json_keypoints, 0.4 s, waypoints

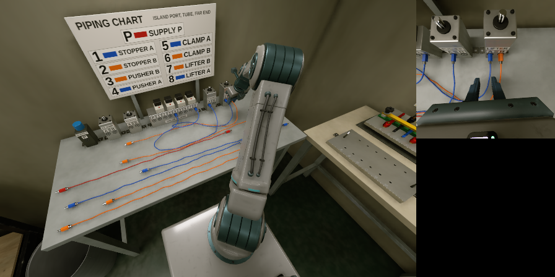R 618 -305 100, 41 3 -91, 10 -100 1, 25. Base. Head -24 49. Camera -6 118 638, 60 -27 -76, -41 -91 0
{"arm": {"points": [568.8, -308.6, 209.5, 616.2, -281.9, 100.2, 620.7, -327.1, 100.5]}, "base": [0.0, 0.0, 0.000], "head": [-0.421, 0.859]}

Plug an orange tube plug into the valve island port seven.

{"arm": {"points": [565.8, -176.8, 208.5, 598.0, -132.9, 99.2, 620.0, -172.7, 99.2]}}
